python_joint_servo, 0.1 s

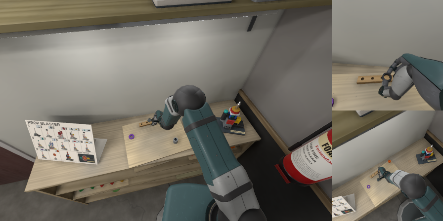R joints -34 59 102 -28 44, 554 380 111, 0 51 -86, 100 1 1, 13, tips 18 27 107, 18 65 108, 6 45 65. Torso joints 781. Base. Head 11 51. Camera 15 187 927, 61 12 -78, 19 -98 0
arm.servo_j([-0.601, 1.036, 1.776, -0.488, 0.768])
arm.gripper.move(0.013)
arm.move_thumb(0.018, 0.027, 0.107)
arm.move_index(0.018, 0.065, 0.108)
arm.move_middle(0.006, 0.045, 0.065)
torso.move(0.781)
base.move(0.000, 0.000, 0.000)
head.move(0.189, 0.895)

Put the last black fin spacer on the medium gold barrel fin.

arm.servo_j([-0.499, 0.949, 1.886, -0.503, 0.766])
arm.gripper.move(0.000)
arm.move_thumb(0.017, 0.030, 0.105)
arm.move_index(0.018, 0.061, 0.106)
arm.move_middle(0.006, 0.045, 0.063)
